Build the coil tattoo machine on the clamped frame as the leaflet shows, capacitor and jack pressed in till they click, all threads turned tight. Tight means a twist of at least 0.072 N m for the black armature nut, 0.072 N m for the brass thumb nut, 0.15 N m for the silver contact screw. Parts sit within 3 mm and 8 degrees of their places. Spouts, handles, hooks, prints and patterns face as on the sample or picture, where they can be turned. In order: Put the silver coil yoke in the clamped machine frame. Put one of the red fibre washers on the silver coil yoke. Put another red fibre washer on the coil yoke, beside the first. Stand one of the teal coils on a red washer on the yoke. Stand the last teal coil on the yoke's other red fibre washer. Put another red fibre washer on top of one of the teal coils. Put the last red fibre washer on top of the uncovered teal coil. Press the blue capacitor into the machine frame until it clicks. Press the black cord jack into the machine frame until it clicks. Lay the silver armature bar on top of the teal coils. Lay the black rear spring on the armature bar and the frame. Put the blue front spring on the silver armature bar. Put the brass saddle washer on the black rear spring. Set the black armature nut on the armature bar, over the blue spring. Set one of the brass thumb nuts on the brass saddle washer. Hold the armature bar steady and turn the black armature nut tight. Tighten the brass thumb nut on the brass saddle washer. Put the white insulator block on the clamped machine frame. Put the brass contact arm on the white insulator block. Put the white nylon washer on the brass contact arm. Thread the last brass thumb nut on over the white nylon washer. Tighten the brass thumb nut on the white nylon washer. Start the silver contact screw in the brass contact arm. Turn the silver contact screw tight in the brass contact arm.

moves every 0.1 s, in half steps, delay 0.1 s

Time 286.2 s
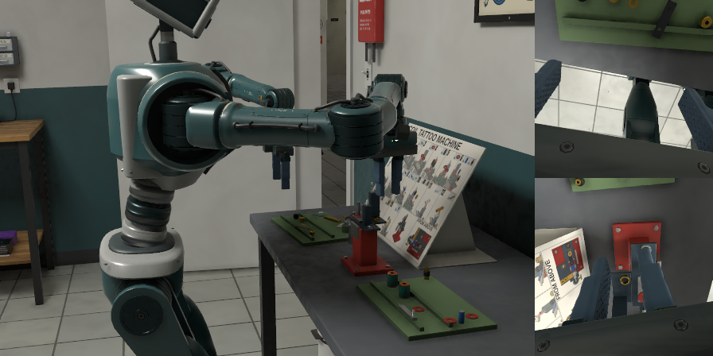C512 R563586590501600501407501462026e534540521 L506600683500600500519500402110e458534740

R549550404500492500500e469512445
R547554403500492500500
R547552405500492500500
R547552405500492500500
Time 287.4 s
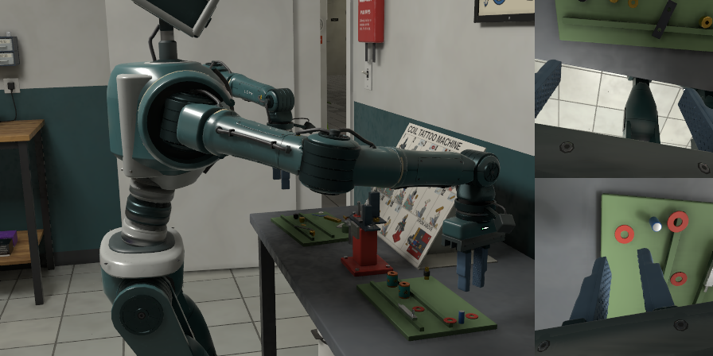C512 R590615535501600501415501448026e523550503 L506600683500600500519501402110e458534740

hold
hold
R500500500
R500502500500498500505
R500514498500490500500
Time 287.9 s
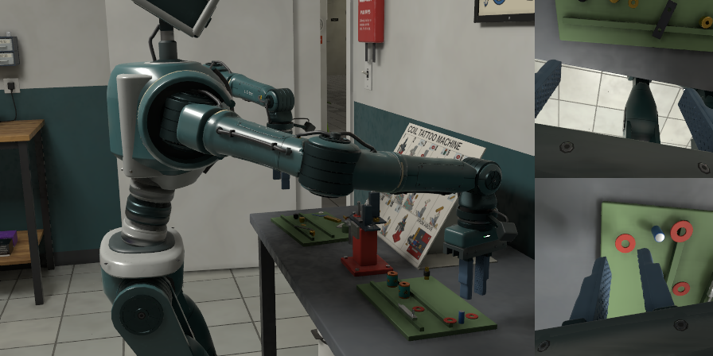C512 R591618534501600500415501448026e523551504 L506600683500600500519501402110e458534740

R498528498500482500500
R498538498500486500500
R500540500502492500500
R500534500
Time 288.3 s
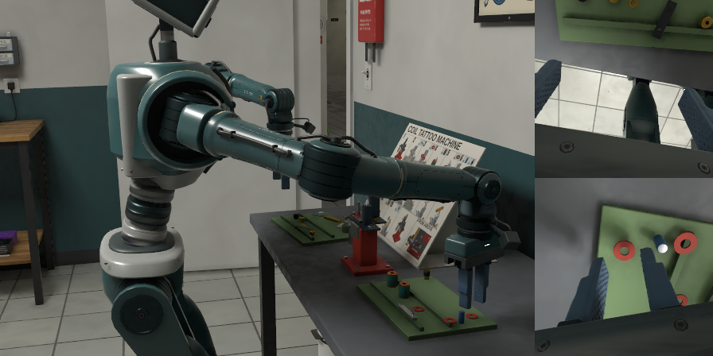C512 R591623534501600500420501440031e523553504 L506600683500600500519501402110e458534740

R500522500
R500510500
R500504500
hold
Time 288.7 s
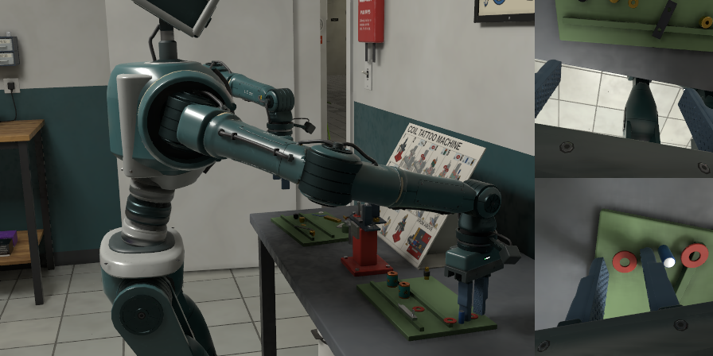C512 R591628534501600501421502439031e523555505 L506600683500600500519501402110e458534740

hold
R500504500500500500487
hold
hold
R500504500500500500497
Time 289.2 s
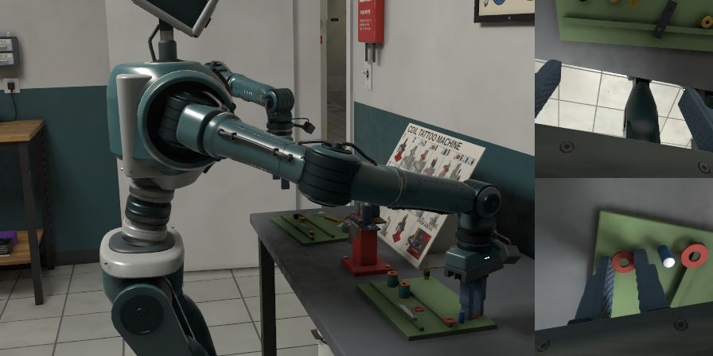C512 R591628534501600501421502439020e523555505 L506600683500600500519501402110e458534740

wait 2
R497482504
R494458513
R481440540
R465438568500498500500
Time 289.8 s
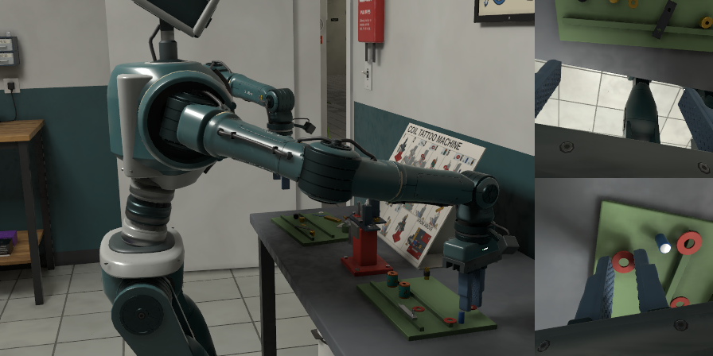C512 R590622536501600501421502439020e522553504 L506600683499600500519501402110e458534740

R457436583
R454436585498498500500e509474505
R454438587e516474514
R454440585500498500500
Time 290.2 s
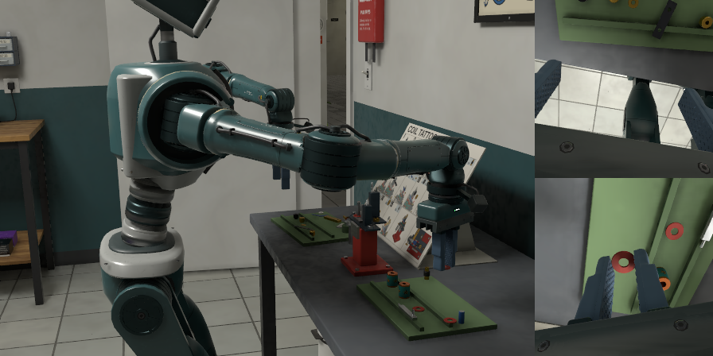C512 R579607555502600500422501438020e524547504 L506600683499600500519501402110e458534740

R454438587
R454438587500496502500
R454440589
R454442589
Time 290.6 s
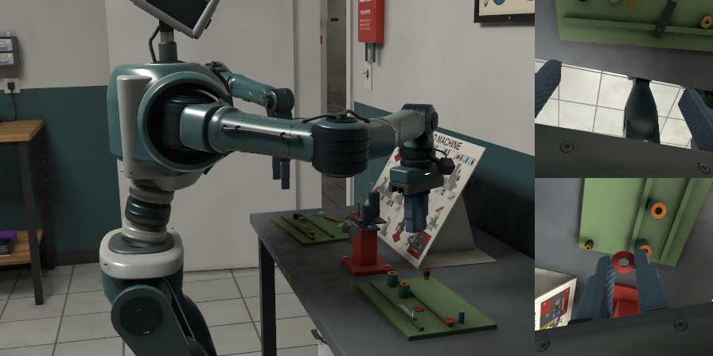C512 R571596572501600500423501436020e527544509 L506600683500600500519501402110e458534740

R451452592502498500500
R449464596502496500500
R448478598
R449490596500498500500
